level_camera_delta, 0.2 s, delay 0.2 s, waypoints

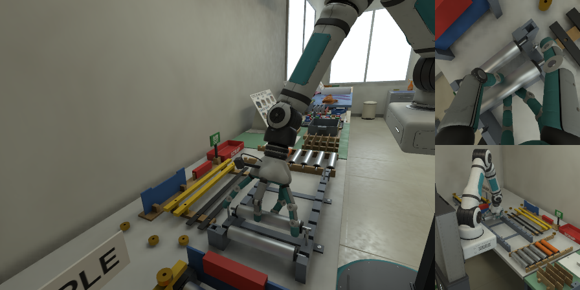R 86 349 464, -30 90 -31, 47 42 77, 29, tips 0 -24 146, 89 -29 145, 13 18 145, -13 18 145, -89 -29 145. Base. Camera 421, -2 31 95, 100 8 0

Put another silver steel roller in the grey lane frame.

R500518500503503505485t500515492i500500500m503490497r499487494l500500500 B500500500
